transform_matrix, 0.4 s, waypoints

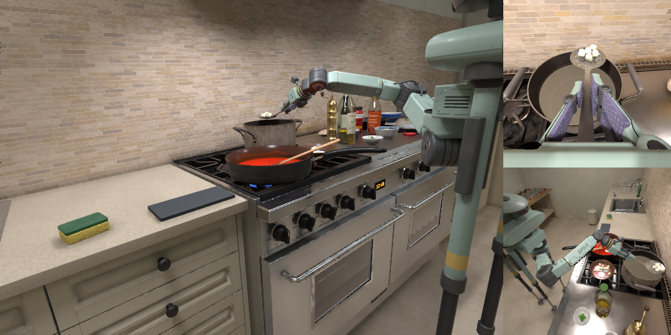R 884 91 1127, 88 2 -47, 3 -100 0, 13. Base. Camera -186 856 1224, 85 -45 -27, -49 -87 -6
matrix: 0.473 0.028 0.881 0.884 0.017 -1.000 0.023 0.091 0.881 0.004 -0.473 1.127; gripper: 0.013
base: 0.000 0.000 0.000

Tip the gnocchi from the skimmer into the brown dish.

matrix: 0.471 0.028 0.882 0.884 0.018 -1.000 0.022 0.091 0.882 0.006 -0.471 1.127; gripper: 0.000
